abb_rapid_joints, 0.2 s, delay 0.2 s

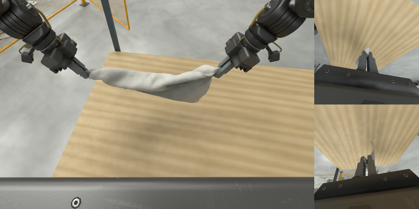R joints 108 47 -104 113 -61 20 72, 492 -210 284, 0 42 -91, -100 0 0, 7. L joints 105 52 -99 113 -67 21 67, 489 244 284, 0 -42 -91, 100 0 0, 5. Torso joints 794. Base. Head 0 58. Camera 119 0 675, 53 0 -85, 0 -100 0
T_ROB_R: MoveAbsJ [107.9,46.8,-103.5,113.3,-61.1,20.1,71.9], vmax, fine, tool0;
T_ROB_R: g_MoveTo 7.5;
T_ROB_L: MoveAbsJ [104.9,51.6,-98.5,112.7,-66.6,20.7,66.7], vmax, fine, tool0;
T_ROB_L: g_MoveTo 4.8;
Set_torso [793.6];
Set_base [0.0,0.0,0.0];
Set_head [-0.1,58.0];

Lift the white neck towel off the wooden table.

T_ROB_R: MoveAbsJ [107.9,47.8,-103.4,113.3,-61.0,20.7,71.1], vmax, fine, tool0;
T_ROB_R: g_MoveTo 7.8;
T_ROB_L: MoveAbsJ [104.8,52.7,-98.3,112.6,-66.3,21.3,66.2], vmax, fine, tool0;
T_ROB_L: g_MoveTo 0.0;
Set_base [0.2,0.0,0.0];
